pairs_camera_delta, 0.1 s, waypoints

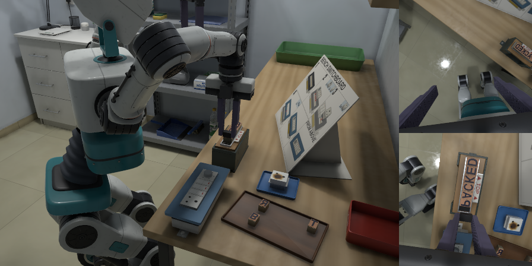R 83 -4 957, -1 88 48, 93 17 -31, 27. L -28 -346 1142, -1 87 49, 38 45 -81, 128. Base. Camera 595, 1 -87 -49

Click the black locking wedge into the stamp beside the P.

R: position x=-2 y=+11 z=+14 rotation rx=+0.6 ry=+0.7 rz=+0.4 grip=-11 | L: position x=+0 y=+0 z=+0 rotation rx=-0.1 ry=+0.0 rz=+0.0 | base forward=+0 left=+0 turn_left=+0.0
